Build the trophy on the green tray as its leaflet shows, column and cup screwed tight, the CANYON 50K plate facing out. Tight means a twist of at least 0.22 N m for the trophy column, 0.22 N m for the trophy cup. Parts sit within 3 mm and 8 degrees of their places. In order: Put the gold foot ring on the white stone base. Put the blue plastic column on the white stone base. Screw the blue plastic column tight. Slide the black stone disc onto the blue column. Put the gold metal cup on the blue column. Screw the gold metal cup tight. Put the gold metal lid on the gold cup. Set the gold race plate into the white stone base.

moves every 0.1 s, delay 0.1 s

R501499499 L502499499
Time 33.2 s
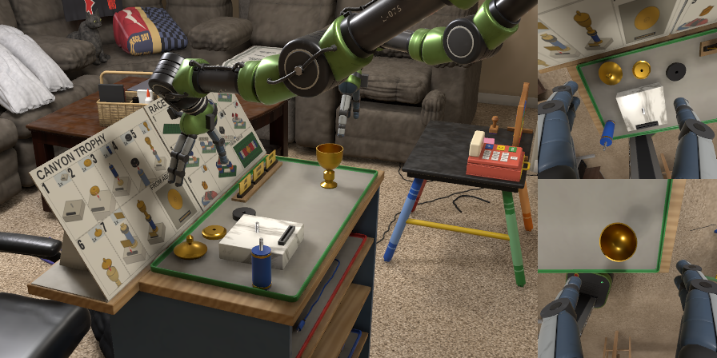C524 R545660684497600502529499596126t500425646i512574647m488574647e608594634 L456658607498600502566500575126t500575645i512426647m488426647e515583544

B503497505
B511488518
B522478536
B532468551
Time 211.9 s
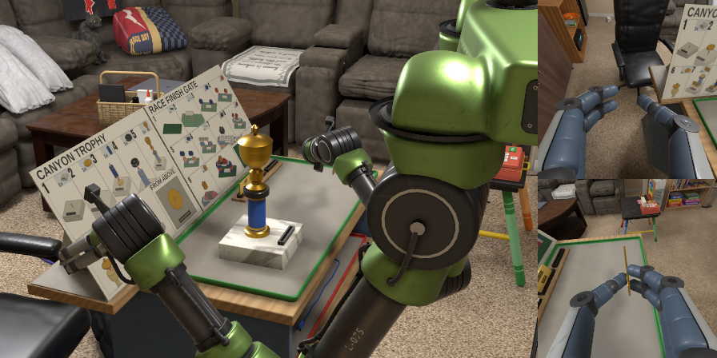C524 R535673645534553578592498461000t500493645i512508647m488508646e575684532 L416649500431558544553500585026t500522645i512479646m488479646e504676437

R496501425499502499500
R489503426
R483504427
R476506430
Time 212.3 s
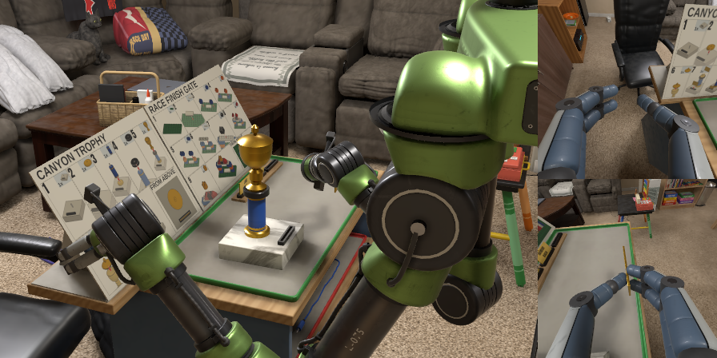C524 R531674620535553577592497460000t500493645i512507646m488508646e586684520 L416649500431558544553500585026t500522645i512479646m488479646e504676437

R470507433
R462509438500501499500
R455510443
R449511453
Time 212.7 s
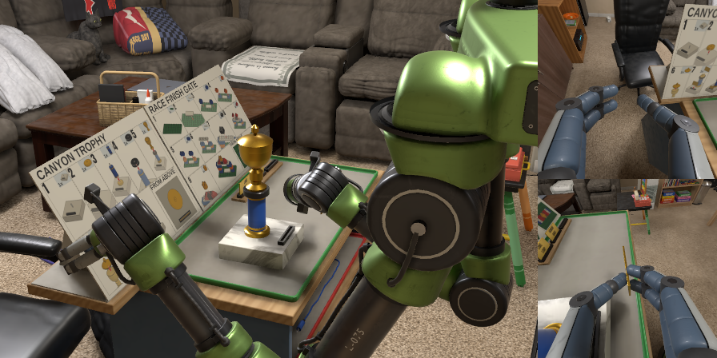C524 R521676601536553577591496460000t500493645i512507646m488508646e590683520 L416649500431558544553500585026t500522645i512479646m488479646e504676437

R448511462500501500500
R455510475
R467509486499501500500
R481506495
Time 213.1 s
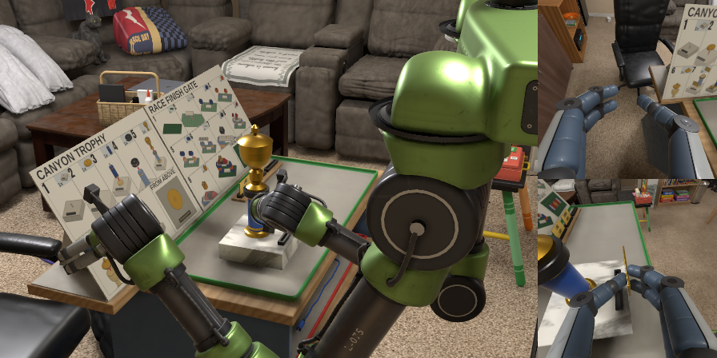C524 R503681589537552577591496459000t500493645i512507646m488508646e577684526 L416649500431558544553500585026t500522645i512479646m488479646e504676437

R492504499
hold
hold
hold
hold
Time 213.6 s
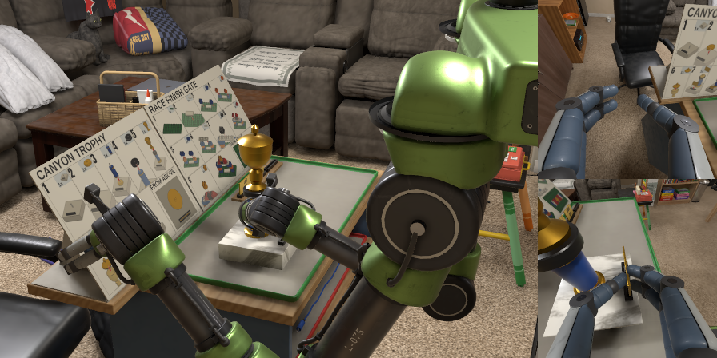C524 R501682588537553576591496459000t500493645i512507646m488508646e575684526 L416649500431558544553500585026t500522645i512479646m488479646e504676437

R501499500
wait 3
R501500500
R501500501
hold
hold
R501500500
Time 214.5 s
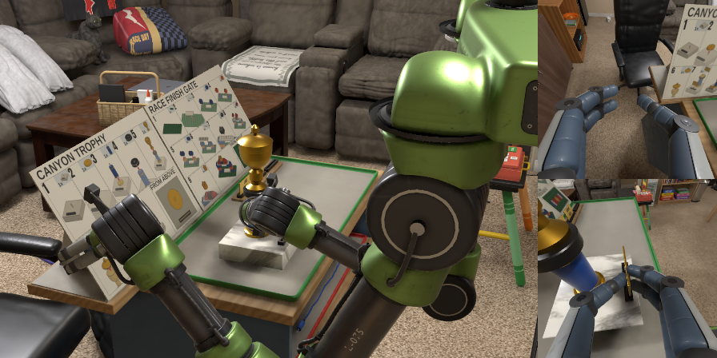C524 R501682589537553576591496458000t500493645i512507646m488508646e575684526 L416649500431558544553500585026t500522645i512479646m488479646e504676437

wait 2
R501502499506501499500
R501505498511502498500
R501507498511501498500t500512494m500489495
R501506499
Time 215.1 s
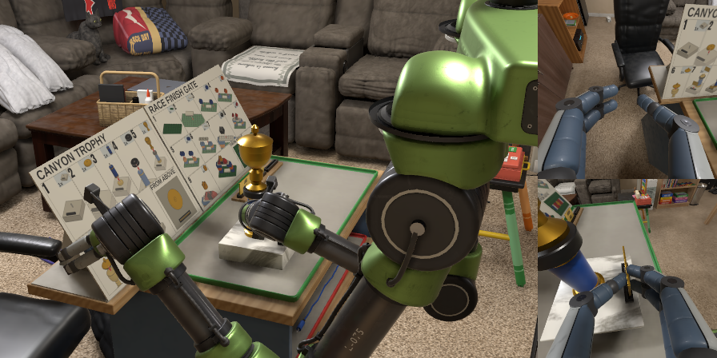C524 R501683589539547579590497457000t500493645i512507646m488508646e577684525 L416649500431558544553500585026t500522645i512479646m488479646e504676437

hold
R501502500
R500501500
R499501500
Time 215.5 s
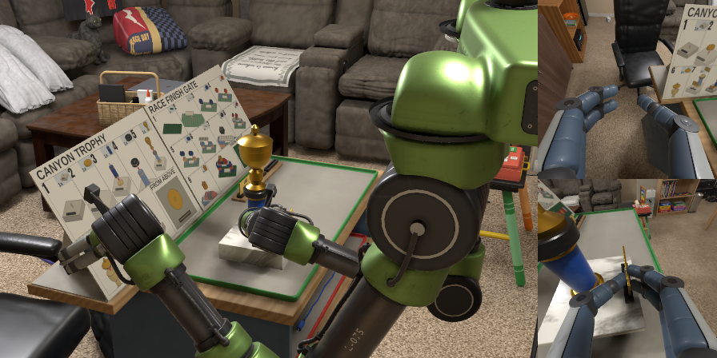C524 R501684589539544581590498457000t500493645i512507646m488508646e578684525 L416649500431558544553500585026t500522645i512479646m488479646e504676437

R499500500500501500500
R499500501
R499499501
R499500500
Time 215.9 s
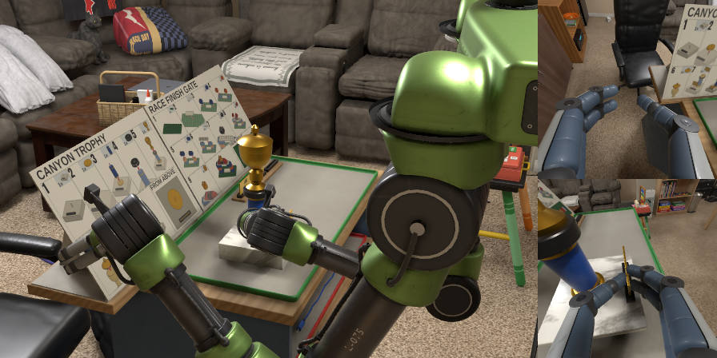C524 R501685589540544581590498456000t500493645i512507646m488508646e577684526 L416649500431558544553500585026t500522645i512479646m488479646e504676437

R500500499
R501501498
R501501497
R501501496499500501500
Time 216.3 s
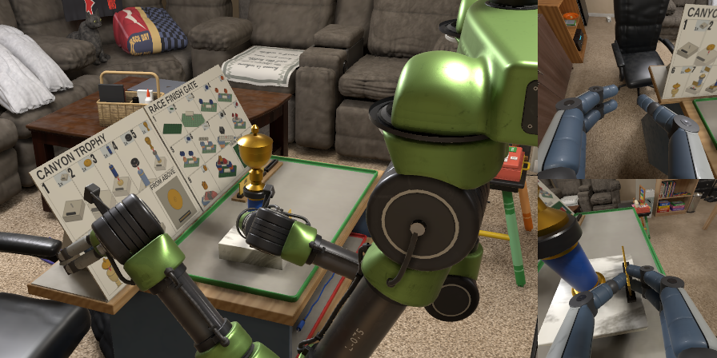C524 R500685589540544581590498456000t500493645i512507646m488508646e577684525 L416649500431558544553500585026t500522645i512479646m488479646e504676437

R501500497497500501500
R501499499495500502500
R501499501494500502500
R502500502494500502500
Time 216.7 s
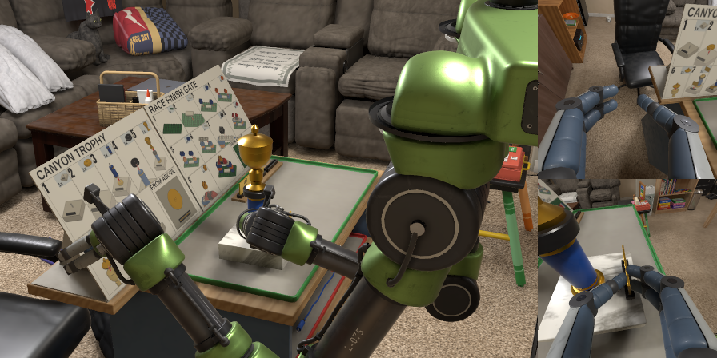C524 R500685588539547579590498456000t500493645i512507646m488508646e576684526 L416649500431558544553500585026t500522645i512479646m488479646e504676437

R502501502495500502500
R502502501
R501502501498500501500
R501502501
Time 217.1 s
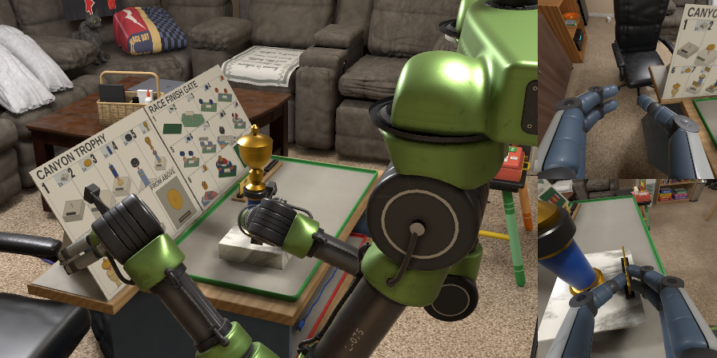C524 R501686589538552576590497457000t500493645i512507646m488508646e576684526 L416649500431558544553500585026t500522645i512479646m488479646e504676437

hold
R501501500
hold
hold
hold
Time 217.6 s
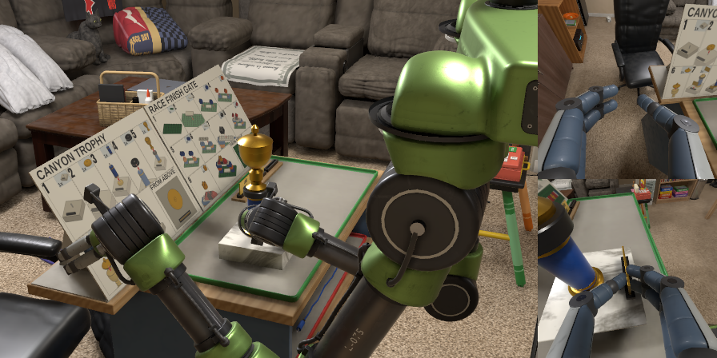C524 R501687589538553576590497457000t500493645i512507646m488508646e576684526 L416649500431558544553500585026t500522645i512479646m488479646e504676437

Rt500509496i500491496m500491496
Rt500503499i500497499m500497499
Rt500499500i500501500m500501500
Rt500498500i500502500m500502500
Rt500497500i500503500m500503500
Rt500496500i500504500m500504500
Rt500487500i500512500m500512500
Rt500485500i500514500m500514500
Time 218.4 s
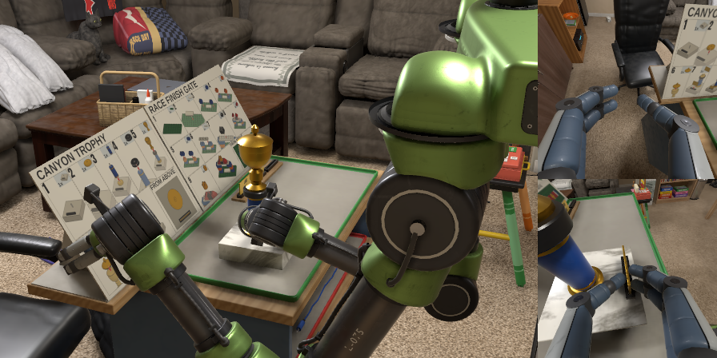C524 R501687589538553576590497457009t500487645i512513647m488514646e576684526 L416649500431558544553500585026t500522645i512479646m488479646e504676437

Ri500512500
hold
hold
hold
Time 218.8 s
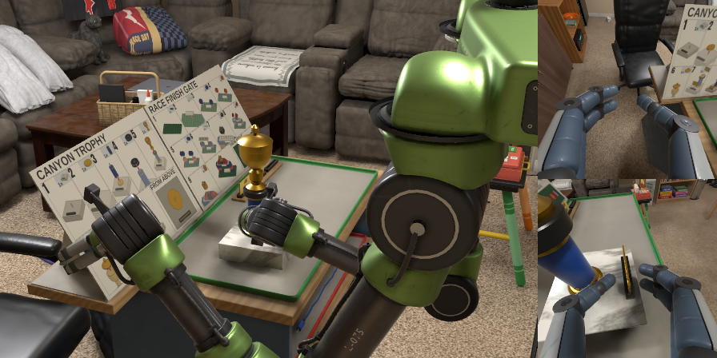C524 R501687589538553576590497457033t500475645i512524647m488525646e576684526 L416649500431558544553500585026t500522645i512479646m488479646e504676437

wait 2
R501498500
R501496500
R501493499
R501487497
R500480494
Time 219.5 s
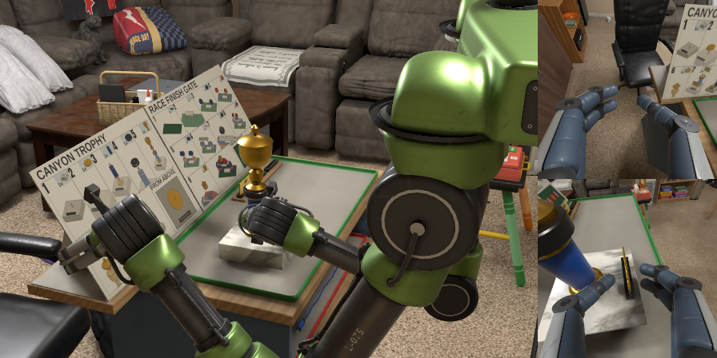C524 R501686589538553576590497457033t500474645i512525647m488525646e576684526 L416649500431558544553500585026t500522645i512479646m488479646e504676437

R499475485
R499471474
R501465464
R505460460
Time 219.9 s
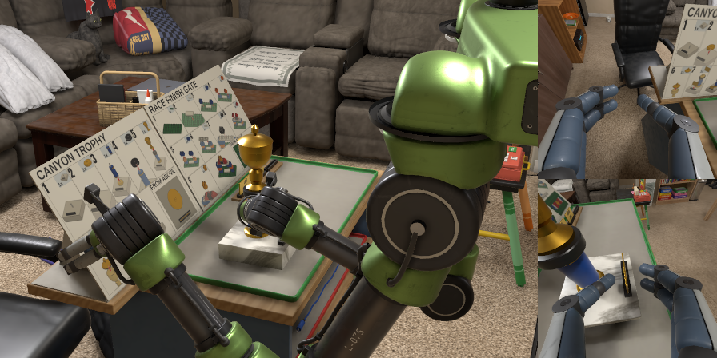C524 R500677583538553576590498457033t500474645i512525647m488525646e572684526 L416649500431558544553500585026t500522645i512479646m488479646e504676437

R510458466
R514460476
R515469488
R513479496
